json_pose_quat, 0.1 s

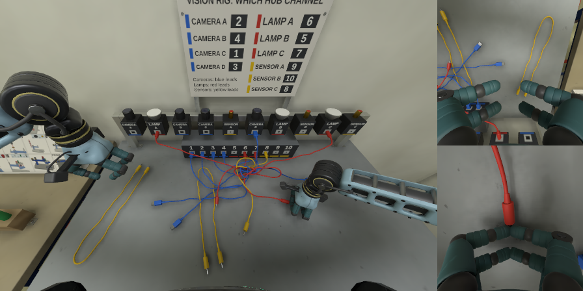R 347 -297 4, 0 -1 -100, 94 -34 0, 0, tips 19 -5 109, 19 6 109, -19 5 108, -19 -5 108. L 345 287 236, -1 0 -100, 0 100 0, 25, tips 19 21 109, 19 -21 109, -19 -21 109, -19 21 109. Base. Head 0 47. Camera 132 0 575, 68 0 -73, 0 -100 0
{"right": {"position": [0.347, -0.297, 0.004], "rotation": [0.003, 0.818, 0.576, -0.001], "gripper": 0.000, "thumb": [0.019, -0.005, 0.109], "index": [0.019, 0.006, 0.109], "middle": [-0.019, 0.005, 0.108], "ring": [-0.019, -0.005, 0.108]}, "left": {"position": [0.345, 0.287, 0.236], "rotation": [0.003, -0.001, -1.000, 0.000], "gripper": 0.025, "thumb": [0.019, 0.021, 0.109], "index": [0.019, -0.021, 0.109], "middle": [-0.019, -0.021, 0.109], "ring": [-0.019, 0.021, 0.109]}, "base": [0.000, 0.000, 0.000], "head": [0.000, 0.815]}

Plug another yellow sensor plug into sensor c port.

{"right": {"position": [0.347, -0.298, 0.004], "rotation": [0.002, 0.818, 0.576, -0.001], "thumb": [0.019, 0.001, 0.105], "index": [0.019, -0.003, 0.101], "middle": [-0.019, -0.003, 0.102], "ring": [-0.019, 0.003, 0.102]}, "left": {"gripper": 0.026, "ring": [-0.019, 0.020, 0.109]}}
